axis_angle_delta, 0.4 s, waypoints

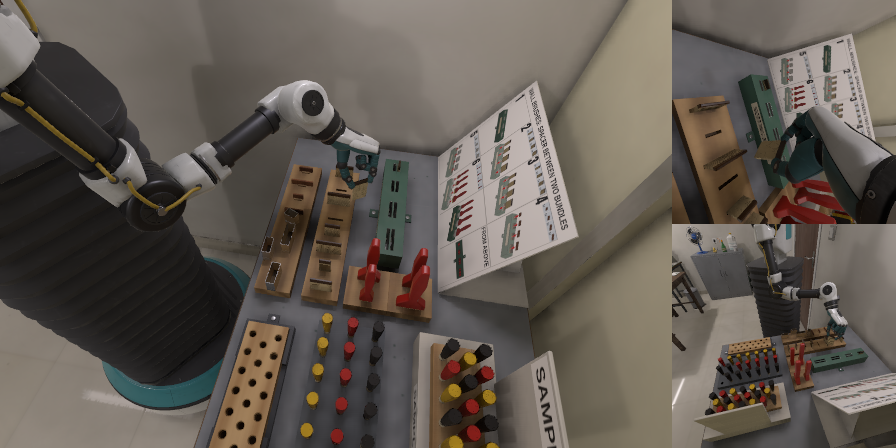R 456 -370 104, -14 -35 -93, 93 -37 0, 17, tips 15 24 124, 15 68 125, 7 45 63, -10 43 56, -22 42 51. Base. Camera 14 -706 704, 43 39 -81, 70 -71 3

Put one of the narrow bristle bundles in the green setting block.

position: 6.7 -2.0 -0.1; rotation: 0.00 -0.01 1.00 28.3; gripper: 0.2; thumb: 0.2 2.1 -0.6; index: 0.3 -2.0 -0.7; middle: 0.0 0.0 0.0; ring: 0.0 -0.1 0.0; little: 0.1 0.0 0.0
base: 0.0 0.0 0.0
